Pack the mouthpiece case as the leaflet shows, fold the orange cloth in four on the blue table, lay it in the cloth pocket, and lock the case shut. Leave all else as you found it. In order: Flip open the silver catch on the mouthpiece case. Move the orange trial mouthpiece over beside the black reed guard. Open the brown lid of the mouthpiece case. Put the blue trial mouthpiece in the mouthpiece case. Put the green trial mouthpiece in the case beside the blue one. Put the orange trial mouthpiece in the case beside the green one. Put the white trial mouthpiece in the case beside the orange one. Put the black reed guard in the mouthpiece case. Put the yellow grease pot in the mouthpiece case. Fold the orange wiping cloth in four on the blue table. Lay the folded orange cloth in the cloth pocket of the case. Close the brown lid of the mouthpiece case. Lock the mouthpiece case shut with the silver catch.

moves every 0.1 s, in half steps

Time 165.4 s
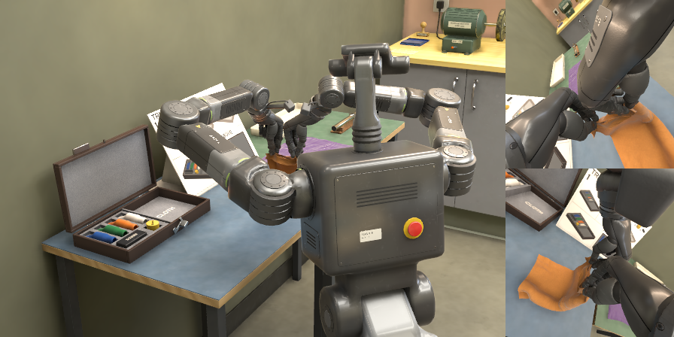C522 R527686723501600500420501560000t515542625i522553626m504549625r487547622l472549609e624649707 L511687735500600500457500410000t514462624i524453624m506453624r490457556l478458551e450638652

R506530503 L504528504
R504510500 L502508500
hold
hold
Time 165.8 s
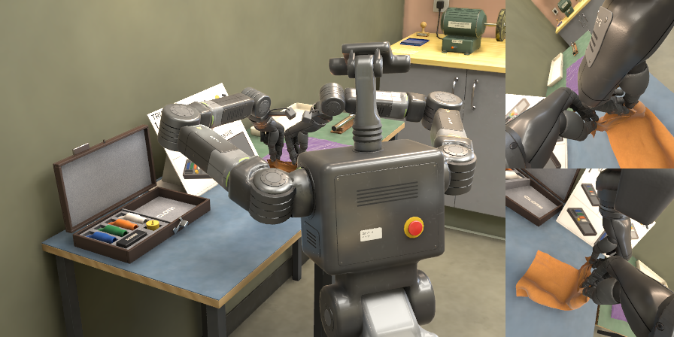C522 R527690724500600500420500560000t515542625i522553626m504549625r487547622l472549609e626651707 L512691735500600500457500410000t514462624i524453624m506453624r490457556l478458551e451639653

hold
R493508483500498500500 L492506481500498500500
R485518465500494500500 L485514461500496500500
R478530448500492500500 L475524444500492500500
R473534442500492500500 L473528436500492500500
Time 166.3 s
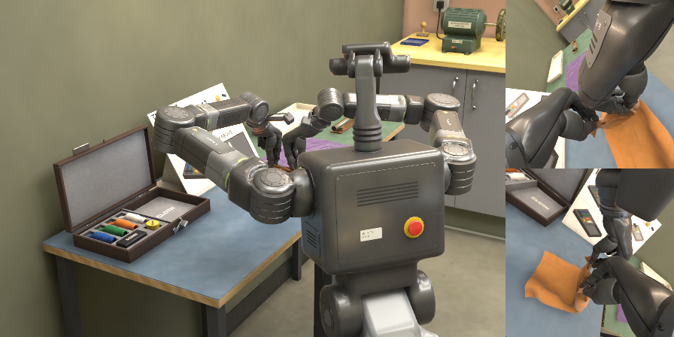C522 R525693719500600500418500557000t515542625i522553626m504549625r487547622l472549609e624652707 L509694730500600500459500409000t514462624i524453624m506453624r490457556l478458551e446639649

R471540440500492500500 L472534434500492500500
R471540442 L473536436
R471542444 L471540440
R472542448500498500500 L471542446498498500500e468514459
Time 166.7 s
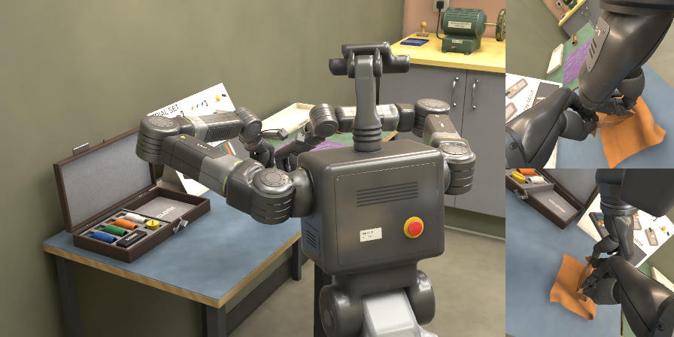C522 R519702708501600500416501555000t515542625i522553626m504549625r487547622l472549609e618656708 L503701717500600500463500407000t514462624i524453624m506453624r490457556l478458551e438642640

R476542454 L474542452
R479540460e472518502 L479538460
R486536471e478516500 L486536471
R493530483e486514499 L493532483
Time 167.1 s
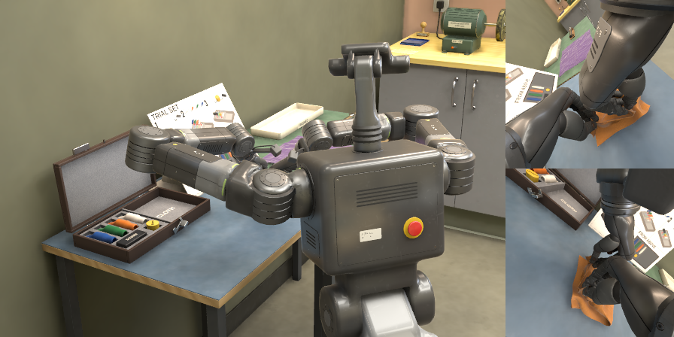C522 R514710700501600500416501554000t515542625i522553626m504549625r487547622l472549609e612660709 L498710709500600499464500407000t514462624i524453624m506453624r490457556l478458551e434646633

R499518492 L497520492
L502508496
hold
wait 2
Rt505538479i497477489m501491494r500502500l500502500 Lt506464481i495514493m498515490r499501501l500500501
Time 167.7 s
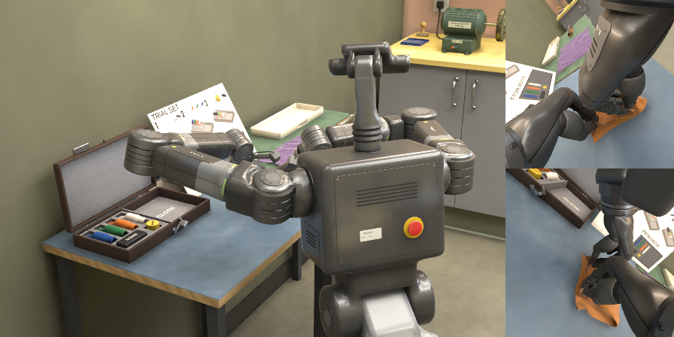C522 R514712699501600500416501554000t515542625i522553626m504549625r487547622l472549609e611661709 L498712708500600499464499407000t514462624i524453624m506453624r490457556l478458551e433647633

Rt502518491i499492496m501502498r500508500l499507501 Lt503482492i498501498m500501496r500503503l501501503
Rt500493499i499508499m500514500r500517500l499517501 Lt501504499i500486501m500485500r500503505l501502507
Rt500484500i499510499m501518501r499521502l500519500 Lt501512501i501482502m500481501r500502509l500502504
Rt500480500i499515499m501517501r500513500 Lt500516501i500482500m500481502l500501502
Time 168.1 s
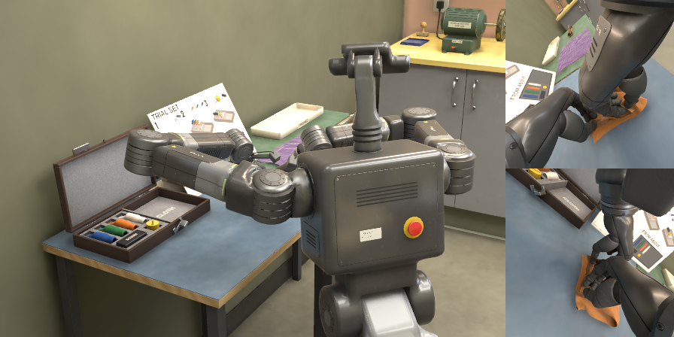C522 R514712699501600500416501554006t515538624i521558625m503560625r487562622l471563610e611661709 L498712709500600499464499407007t515463623i524442625m506442624r490460561l478460556e433647633

Rt500486501i500511500m501508501 Lt500512502i500489500m500489502l500500502
Rt500495500i500505500m501502500 Lt500504500i500497499m500497500
Rt500501500 Lm500501500
Li500501500l500500502
Rt500501500
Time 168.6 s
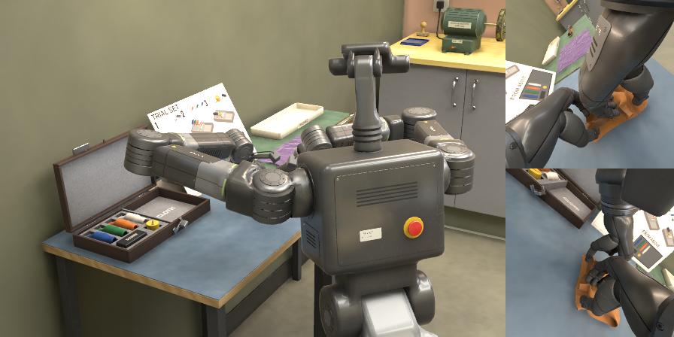C522 R514712699501600500416501554027t515526624i521568625m504568625r487567622l472570610e611661709 L498712709500600499464499407027t515474624i524432625m506432625r490460566l478460558e433647633

R502490500 L502490498
R502478500 L502478498l501501501
R502464500 L502464500t500506500i500494500m500494500
R502458498 L502456500t500512500i500488500m500488500
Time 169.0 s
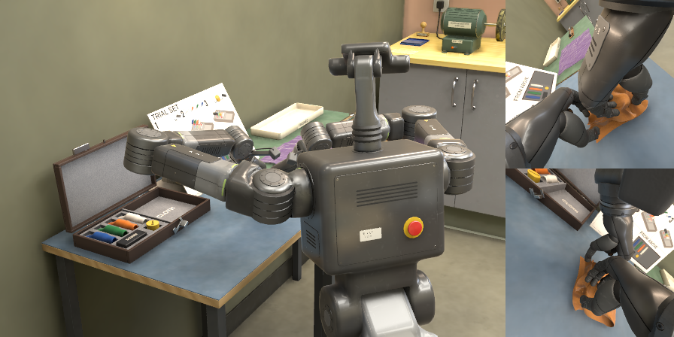C522 R514709700501600500416501554027t515526624i521568625m504568625r487567622l472570610e611659709 L498709709500600499464499407029t515475624i524431625m506431625r490460566l479461560e433646632

R516452501500504500500 L518454496500506500500
R543446506500510500500 L544456492500514502500
R575450514500516500500 L559470489500516500500
R600460518500522502500e590478490 L555494491500514500500
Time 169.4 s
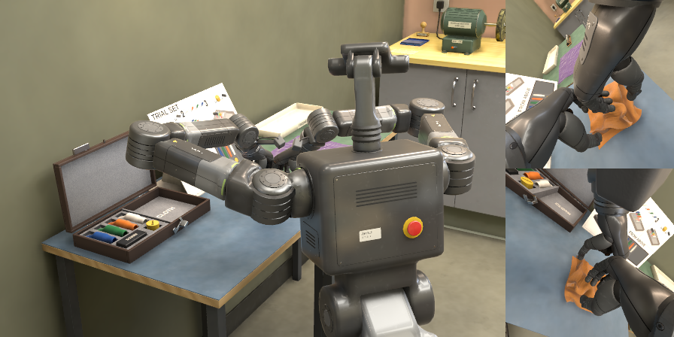C522 R521700701501600500419501559027t515526624i521568625m504568625r487567622l472570610e617654708 L504702708500600500457499410050t515486624i524421625m506421625r490460566l479461560e435642634

R610470519500526500500e601480485 L538510495500508500500
R612472519500526500500e600482477 L518510496
R612472519500526498500e602488471 Le502496504
R612474519500526498500e599490463
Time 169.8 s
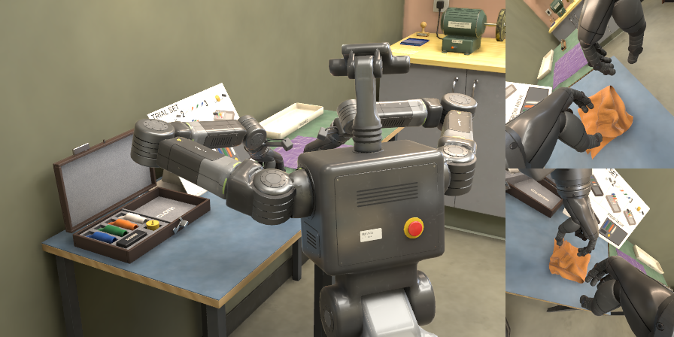C522 R543694705500600500430500572027t515526624i521568625m504568625r487567622l472570610e638651704 L508703707500600499454499411051t515486624i524420625m506421625r490460566l479461560e436642637

R612474519500526498500
R614474518500526500500
R612474519500526500500
R612474521500526500500
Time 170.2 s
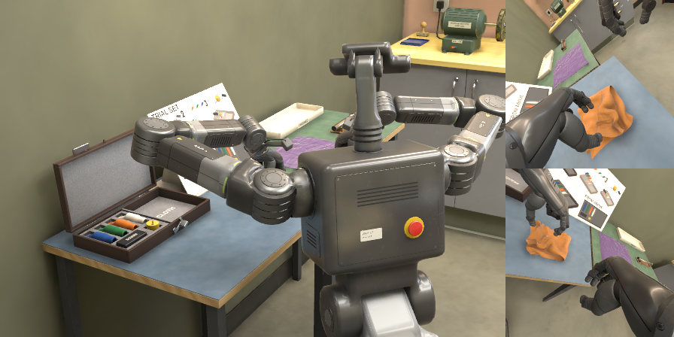C522 R565689709500600500445500583027t515526624i521568625m504568625r487567622l472570610e658651694 L509703707500600499454499411051t515486624i524420625m506421625r490460566l479461560e437642637

R610474521500524498500
R610474519500526498500
R610474519500526498500
R612474519500526500500
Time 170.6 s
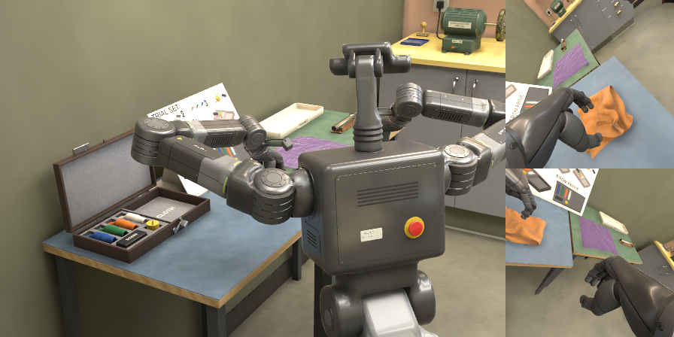C522 R587685713500600500460500592027t515526624i521568625m504568625r487567622l472570610e674653680 L509703707500600499454499411051t515486624i524420625m506421625r490460566l479461560e437642637

R612472519500526500500
R610472519500526498500
R610472519500526498500
R610474521500526498500
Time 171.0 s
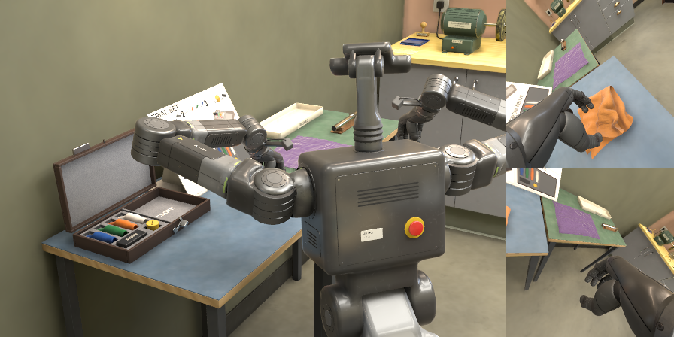C522 R609680717500600500477500597027t515526624i521568625m504568625r487567622l472570610e684656664 L509703707500600499454499411051t515486624i524420625m506421625r490460566l479461560e437642637

R596478516500522500500
R573482512500516500500
R545486506500510500500
R518492502
